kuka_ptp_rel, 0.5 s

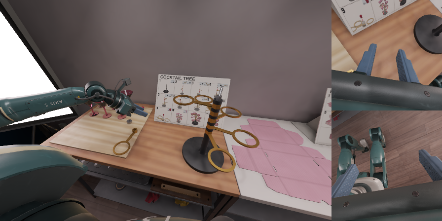R joints 145 72 -96 139 -43 106 -107, 215 -250 306, 0 0 -100, 0 -100 0, 110. L joints 62 93 -61 123 -85 43 -5, 452 320 195, 61 -41 -68, -56 -83 0, 37. Torso joints 330. Base. Head 25 34. Camera 109 38 496, 75 35 -56, 43 -90 0

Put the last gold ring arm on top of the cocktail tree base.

R: PTP_REL {A1 0.07, A2 -0.01, A3 0.06, A4 -0.10, A5 0.10, A6 0.10, A7 -0.02}
L: PTP_REL {A1 -2.52, A2 3.84, A3 -16.15, A4 -9.43, A5 7.21, A6 -17.25, A7 -15.74}
